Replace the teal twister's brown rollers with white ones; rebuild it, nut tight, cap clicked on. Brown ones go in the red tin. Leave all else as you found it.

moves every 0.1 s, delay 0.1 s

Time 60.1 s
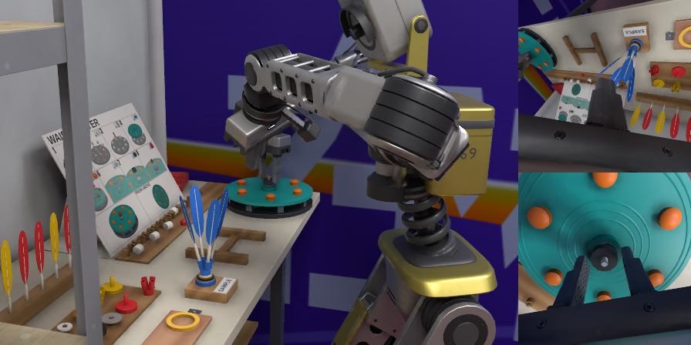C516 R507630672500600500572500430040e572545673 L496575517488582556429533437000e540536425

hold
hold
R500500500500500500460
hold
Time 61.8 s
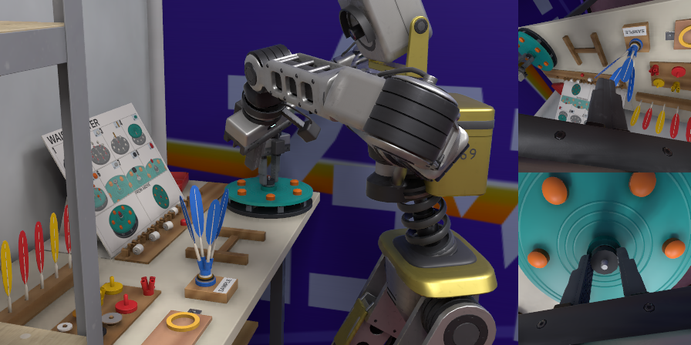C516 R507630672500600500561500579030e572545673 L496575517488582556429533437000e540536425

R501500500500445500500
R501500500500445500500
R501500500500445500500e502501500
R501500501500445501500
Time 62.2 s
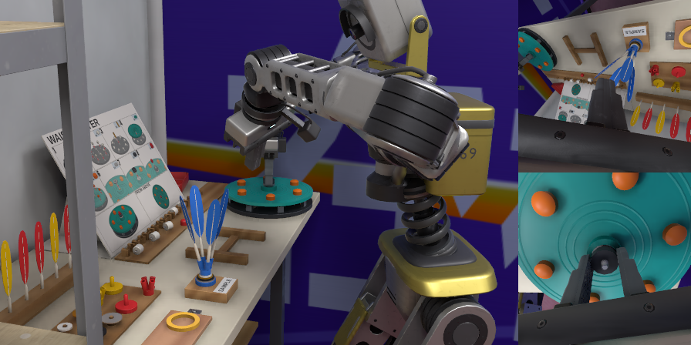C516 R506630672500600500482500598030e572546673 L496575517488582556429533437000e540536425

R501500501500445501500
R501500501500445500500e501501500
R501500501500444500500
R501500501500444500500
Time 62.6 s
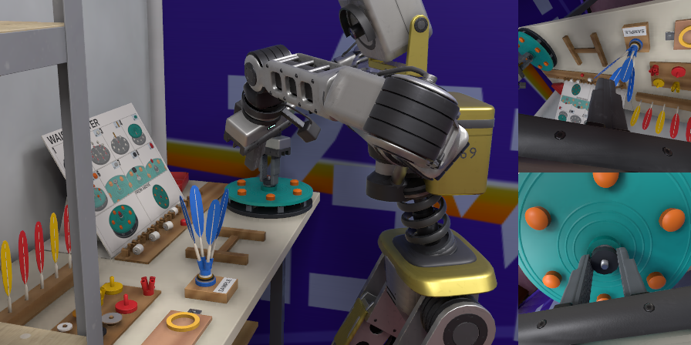C516 R507630672500600500415500553030e573546673 L496575517488582556429533437000e540536425

R500500501500445500500e501501500
R500500501500445500500
R500500501500445500500
R500500501500445500500e501500500
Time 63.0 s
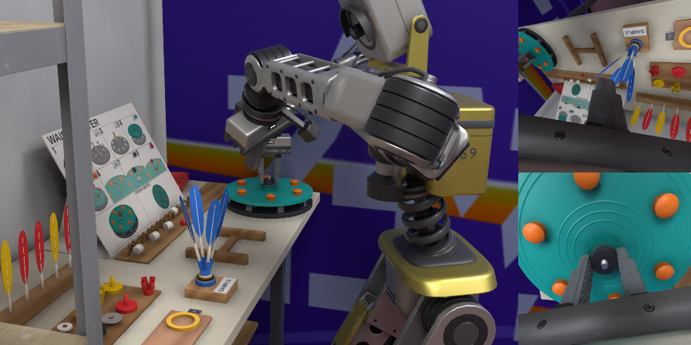C516 R507630672500600500404500473030e572546673 L496575517488582556429533437000e540536425

R500500501500445500500
R500500501500448500500
R500500501500468500500
R500500501500489500500
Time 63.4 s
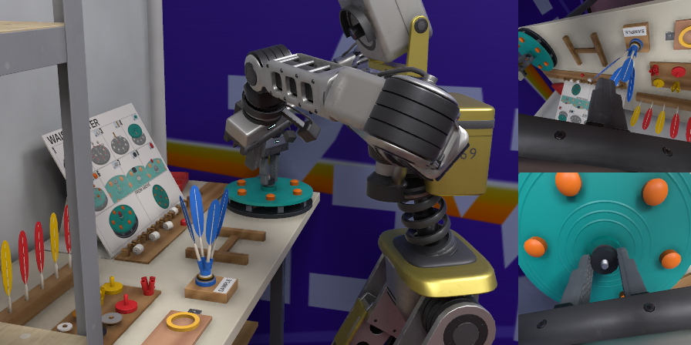C516 R507630672500600500450500414030e572545673 L496575517488582556429533437000e540536425

hold
hold
R500500501500500500510
R500500501500500500508
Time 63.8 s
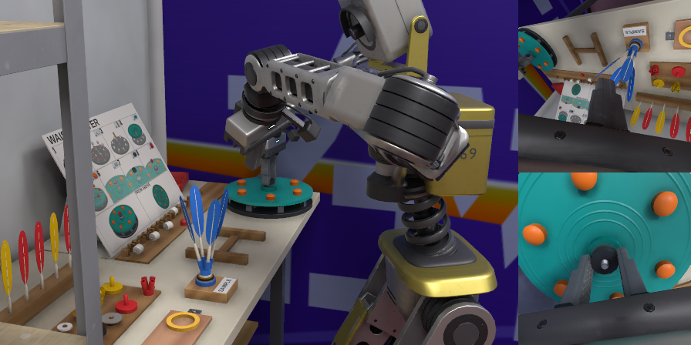C516 R507630672500600500453500412030e572545673 L496575517488582556429533437000e540536425

hold
hold
R500500499500504500500
R500500499500522500500e502502500
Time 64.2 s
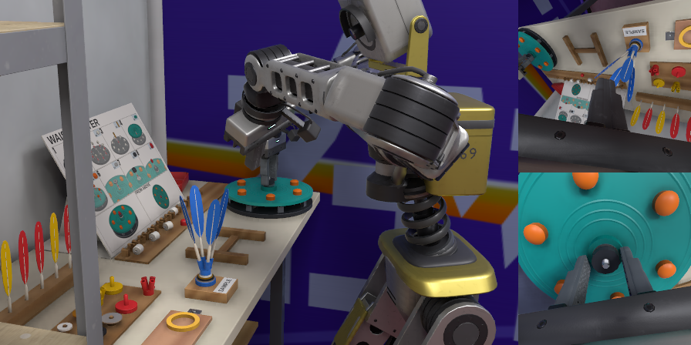C516 R507630673500600500453500412038e572545673 L496575517488582556429533437000e540536425

R500500500500541500500
R500500500500550500500
R500500500500552500500e502501500
R500500500500552500500
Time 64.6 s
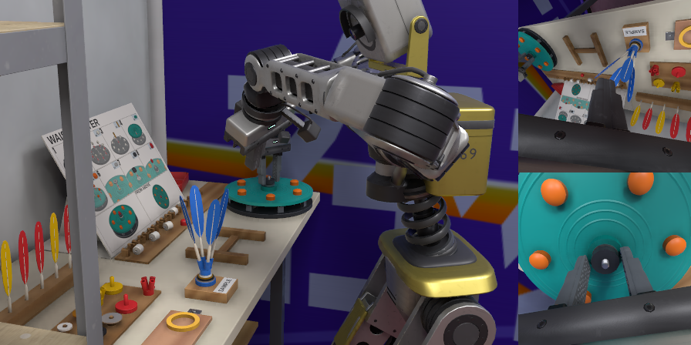C516 R507630673500600500411500455038e572546673 L496575517488582556429533437000e540536425

R500500500500552500500
R500500500500552500500
R500500500500552500500e502501500
R500500500500552500500
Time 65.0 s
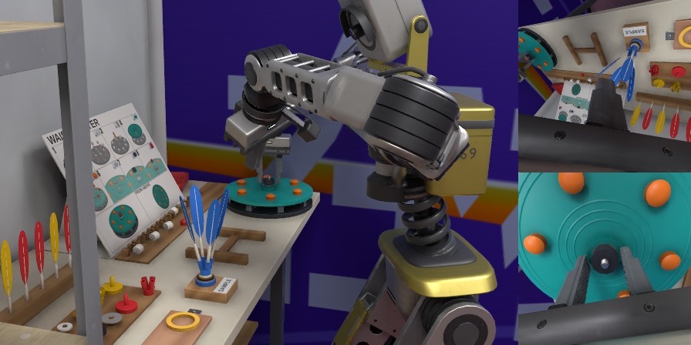C516 R507630673500600500402500521038e572545673 L496575517488582556429533437000e540536425

R500500500500552500500
R500500500500552500500e501500500
R500500500500552500500
R500500500500552500500
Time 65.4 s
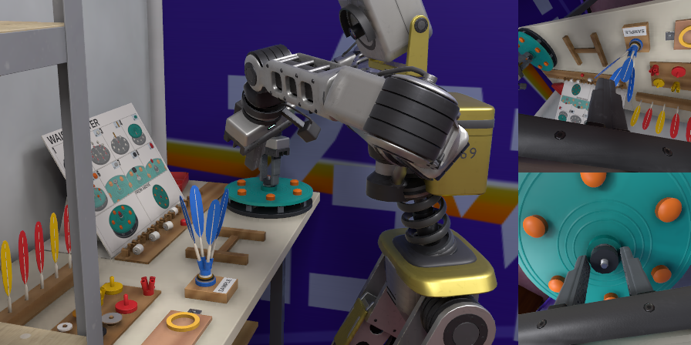C516 R507630673500600500455500589038e573545673 L496575517488582556429533437000e540536425

R500500500500552500500e500501500
R500500500500552500500
R500500500500552500500
R500500500500552500500e500501500
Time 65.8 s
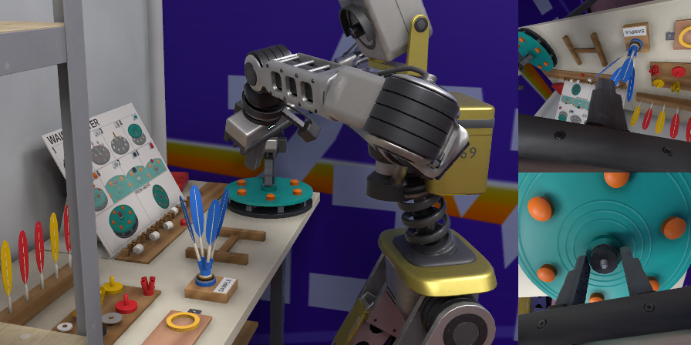C516 R507630673499600500531500595038e572545673 L496575518488582556429533437000e540536425

R500500500500552500500
R500500500500552500500
R500500500500552499500e499499500
R500500500500552499500
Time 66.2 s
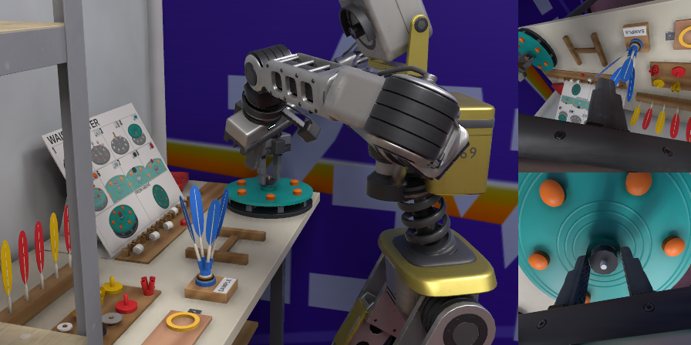C516 R507630673499600500589500545038e572545673 L496575517488582556429533437000e540536425

R500500500500552500500e500501500
R500500500500552500500
R500500500500548500500
R500500500500530500500
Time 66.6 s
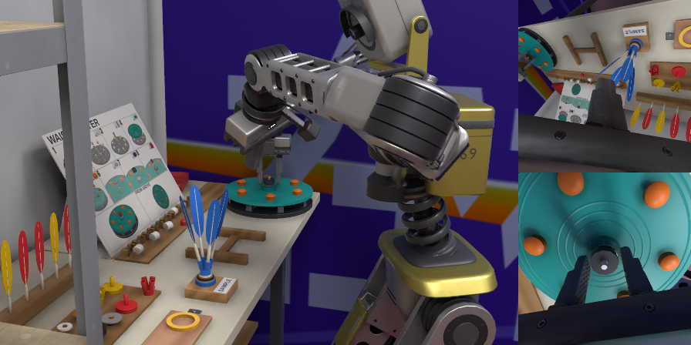C516 R507630673500600500598500478038e572545673 L496575517488582556429533437000e540536425

R500500500500511500500
R500500500
hold
R500500500500499500462
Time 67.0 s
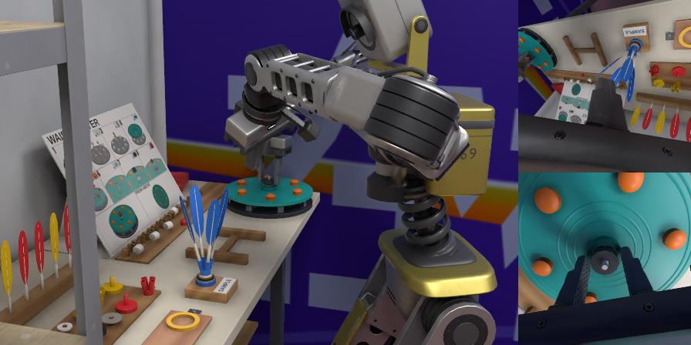C516 R507630673500600500588500453038e572545673 L496575517488582556429533437000e540536425

hold
R500500500500500500500
hold
R500500500500496500500e502502500
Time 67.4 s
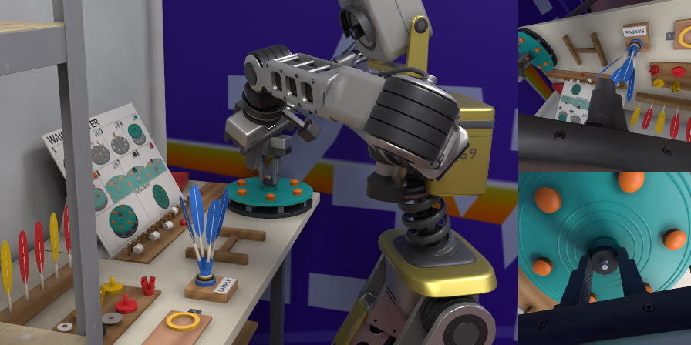C516 R507630673500600500588500453030e572545673 L496575517488582556429533437000e540536425

R500500500500477500500e502503500
R500500500500457500500
R500500500500447500500
R500500500500445500500e501500500
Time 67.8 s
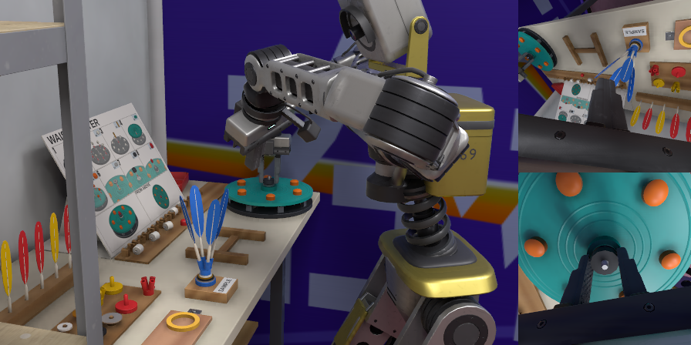C516 R507630673500600500600500506030e572545673 L496575517488582556429533437000e540536425

R500500500500445500500
R501500500500445500500
R501500500500444500500e502501500
R501500500500444500500
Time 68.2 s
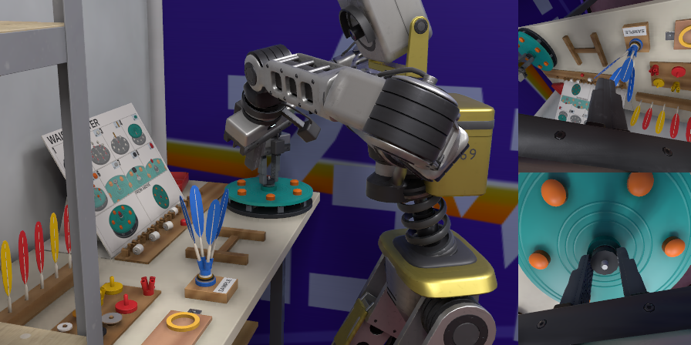C516 R506630673500600500571500571030e572545673 L496575517488582556429533437000e540536425

R501500500500445500500
R501500500500445500500e502501500
R501500500500445500500
R501500500500445500500
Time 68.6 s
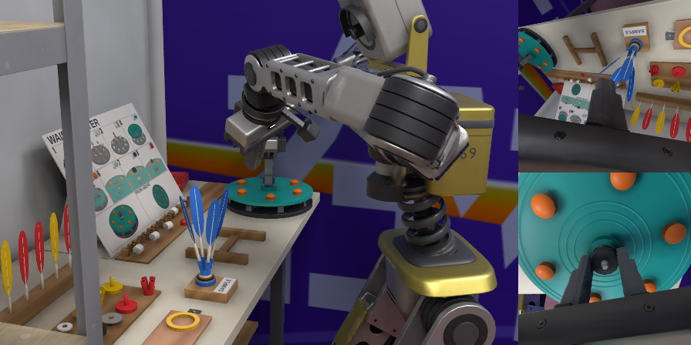C516 R506630672500600500485500599030e572545673 L496575517488582556429533437000e540536425

R501500501500444500500e502502500
R501500501500444500500
R501500501500445500500
R501500501500445500500
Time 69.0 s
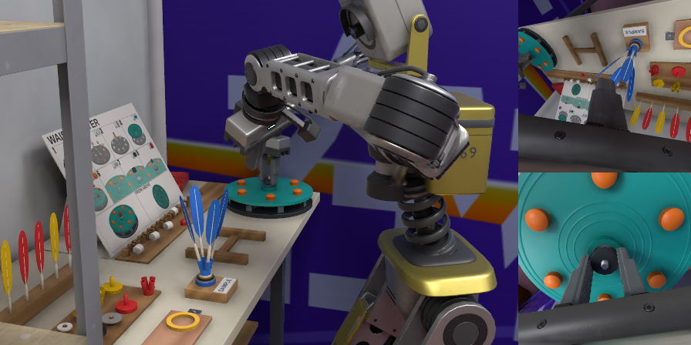C516 R506630672500600500416500555030e572546673 L496575517488582556429533437000e540536425

R501500501500445500500e502503500
R501500501500445500500
R501500501500445500500
R500500501500445500500
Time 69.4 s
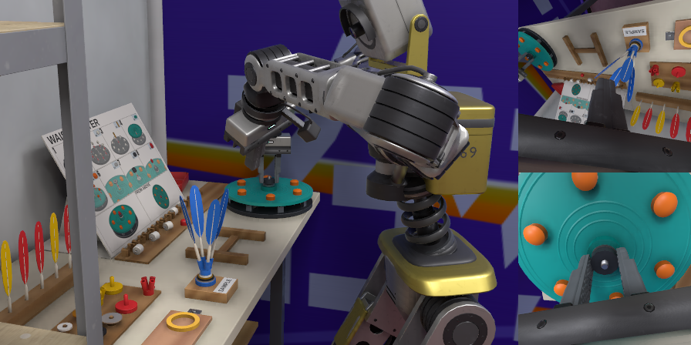C516 R507630672500600500403500475030e573546673 L496575517488582556429533437000e540536425

R500500501500445500500e501501500
R500500501500444500500
R500500501500444500500
R500500501500449500500e501501500
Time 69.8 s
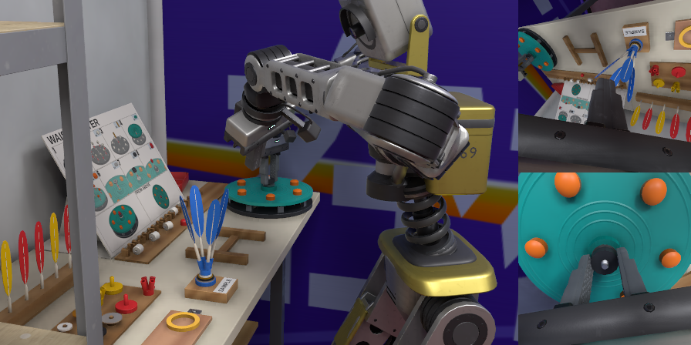C516 R507630672500600500453500411030e573546673 L496575517488582556429533437000e540536425

R500500501500468500500
hold
R500500501500498500500
hold
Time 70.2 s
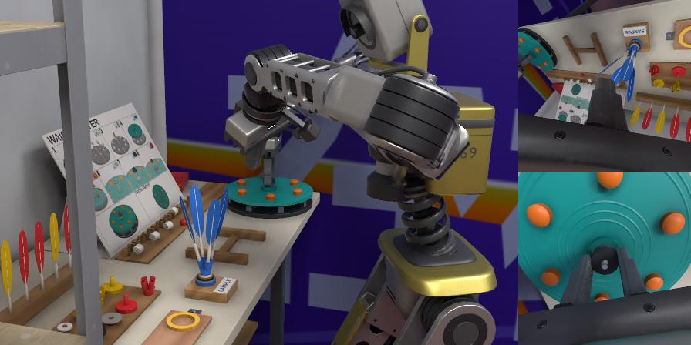C516 R507630672500600500480500402030e573546673 L496575517488582556429533437000e540536425

hold
R500500501500500500510
R500500501500501500508
R500500500500504500500
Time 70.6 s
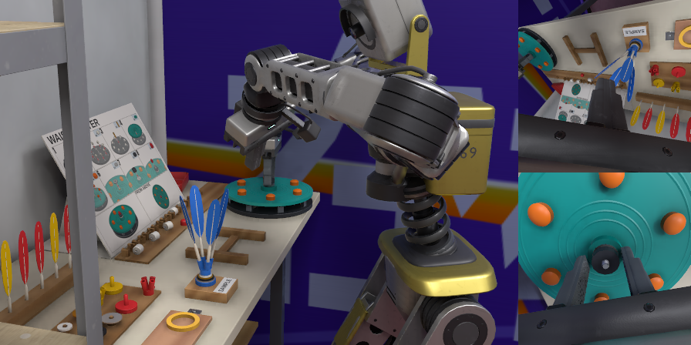C516 R507630673500600500480500402040e573546673 L496575518488582556429533437000e540536425

R500500499500522500500
R500500499500541500500
R500500500500550500500e500501500
R500500500500552500500
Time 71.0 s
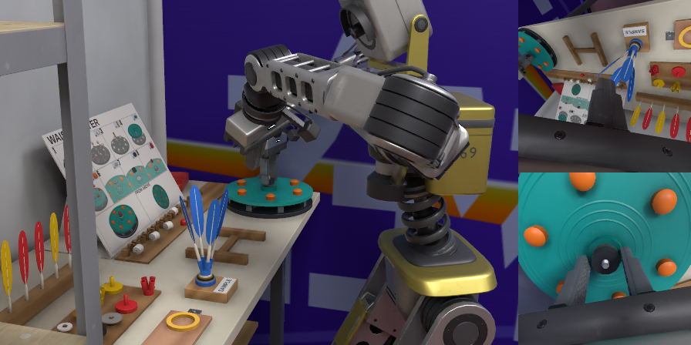C516 R507630673500600500435500424038e573546673 L496575517488582556429533437000e540536425

R500500500500552500500
R500500500500552500500e500501500
R499500500500552500500
R500500500500552500500
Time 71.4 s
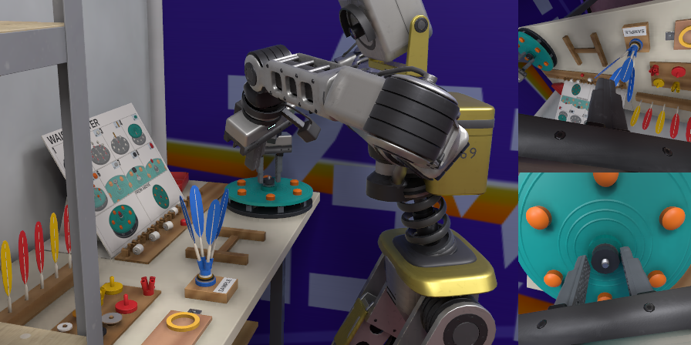C516 R507630673500600500400500493038e573546673 L496575517488582556429533437000e540536425

R500500500500552500500e501500500
R500500500500552501500
R500500500500552500500
R500500500500552500500e500500500
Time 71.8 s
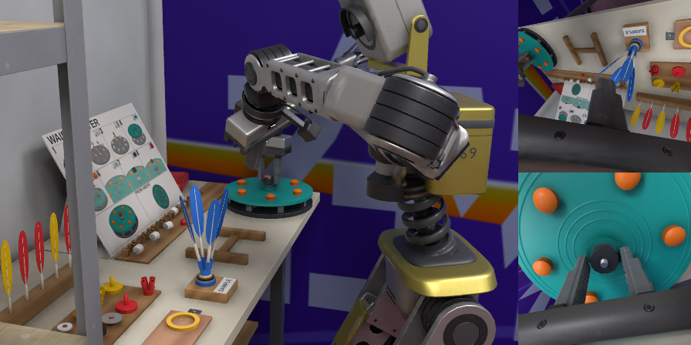C516 R507630673500600500424500565038e573545673 L496575517488582556429533437000e540536425

R500500500500552500500
R500500500500552500500
R500500500500552500500e501500500
R500500500500552500500
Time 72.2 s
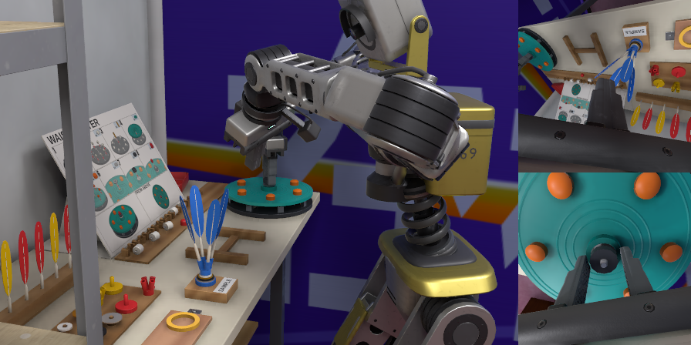C516 R507630673500600500493500600038e572545673 L496575517488582556429533437000e540536425

R500500500500552500500
R500500500500552500500e500501500
R500500500500552500500
R500500500500552500500
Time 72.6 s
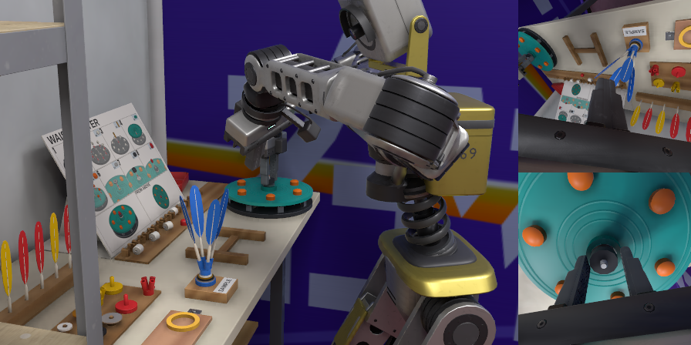C516 R507630673500600500566500576038e573545673 L496575517488582556429533437000e540536425

R500500500500552500500e500499500
R500500500500552500500
R500500500500552500500e500501500
R500500500500548500500
